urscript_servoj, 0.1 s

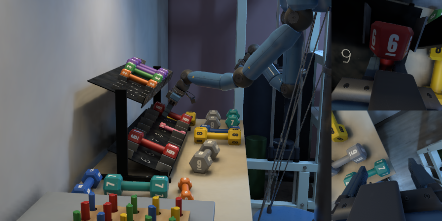R joints 42 -8 140 15 -106 -23, 372 -403 211, 46 -10 -88, -20 -98 0, 94. L joints -28 37 55 -17 -66 34, 700 -40 102, 51 3 -86, 6 -100 0, 31. Torso joints 645. Base. Camera 230 2139 587, 21 -96 -21, -98 -21 0
servoj([0.7307, -0.1398, 2.4434, 0.2531, -1.8536, -0.4007]) # right
rq_move(0) # right
servoj([-0.4805, 0.6480, 0.9625, -0.2908, -1.1555, 0.6001]) # left
rq_move(172) # left
set_torso([0.645])
set_base([0.000, 0.000, 0.0000])

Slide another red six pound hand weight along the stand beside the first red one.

servoj([0.7375, -0.1467, 2.4484, 0.2574, -1.8506, -0.4057]) # right
servoj([-0.5164, 0.5389, 1.1791, -0.3812, -1.1513, 0.6287]) # left
rq_move(255) # left
set_torso([0.646])
set_base([0.000, 0.000, 0.0003])
